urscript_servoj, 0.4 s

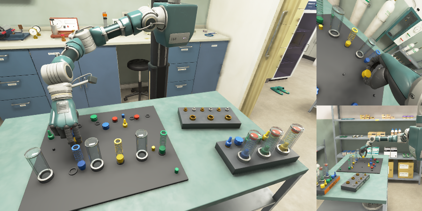R joints -15 74 16 76 85 -49 -17, 468 -611 73, 4 -1 -100, 100 -9 4, 22, tips 15 28 124, 24 65 125, 6 65 126, -10 41 58, -21 40 53. Torso joints 734. Base. Camera 952 -562 501, -72 39 -57, 45 89 4
servoj([-0.2583, 1.2984, 0.2867, 1.3297, 1.4816, -0.8610, -0.2914])
rq_move(196)
set_thumb([0.015, 0.028, 0.124])
set_index([0.024, 0.065, 0.125])
set_middle([0.006, 0.065, 0.126])
set_ring([-0.010, 0.041, 0.058])
set_little([-0.021, 0.040, 0.053])
set_torso([0.734])
set_base([0.000, 0.000, 0.0000])

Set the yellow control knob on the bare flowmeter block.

servoj([-0.3545, 1.3319, 0.3145, 1.6641, 1.2647, -0.8606, 0.1134])
rq_move(235)
set_thumb([0.017, 0.046, 0.119])
set_index([0.023, 0.057, 0.123])
set_middle([0.006, 0.055, 0.122])
set_ring([-0.010, 0.041, 0.057])
set_little([-0.022, 0.042, 0.051])
set_base([0.000, 0.000, 0.0002])
